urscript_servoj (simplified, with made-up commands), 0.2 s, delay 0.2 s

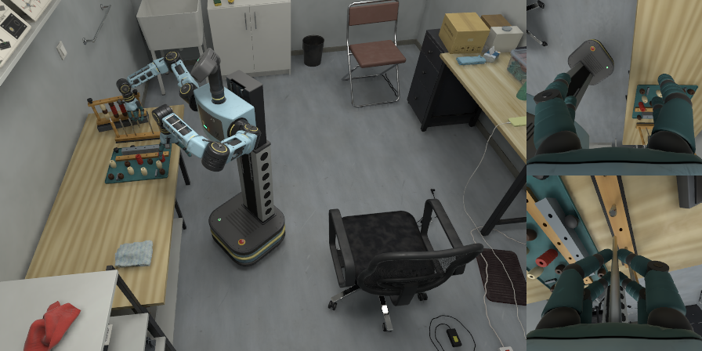R joints 61 114 -73 103 -77 81 -46, 280 -562 944, -4 7 -100, -81 -58 -1, 3, tips 19 -9 131, 19 11 132, -19 7 131, -19 -5 131. L joints 114 27 -82 109 -63 100 50, 348 37 1126, 0 0 -100, 81 -59 0, 112, tips 19 66 131, 19 -66 131, -19 -66 131, -19 66 131. Torso joints 684. Base. Camera 784 1250 2262, -41 -54 -74, -76 65 -5
right: servoj([1.0687, 1.9864, -1.2700, 1.7990, -1.3513, 1.4203, -0.8038])
right: rq_move(248)
right: set_thumb([0.019, -0.009, 0.131])
right: set_index([0.019, 0.011, 0.132])
right: set_middle([-0.019, 0.007, 0.131])
right: set_ring([-0.019, -0.005, 0.131])
left: servoj([1.9965, 0.4666, -1.4333, 1.9056, -1.0965, 1.7387, 0.8780])
left: rq_move(0)
left: set_thumb([0.019, 0.066, 0.131])
left: set_index([0.019, -0.066, 0.131])
left: set_middle([-0.019, -0.066, 0.131])
left: set_ring([-0.019, 0.066, 0.131])
set_torso([0.684])
set_base([0.000, 0.000, 0.0000])

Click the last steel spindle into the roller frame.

right: servoj([1.0503, 1.9821, -1.4229, 1.7966, -1.3826, 1.2586, -0.8068])
right: rq_move(255)
right: set_thumb([0.019, -0.001, 0.128])
right: set_index([0.019, 0.000, 0.127])
right: set_middle([-0.019, -0.001, 0.127])
right: set_ring([-0.019, 0.003, 0.127])
left: servoj([1.9972, 0.4681, -1.4326, 1.9073, -1.0966, 1.7389, 0.8786])
set_base([0.000, 0.000, 0.0001])
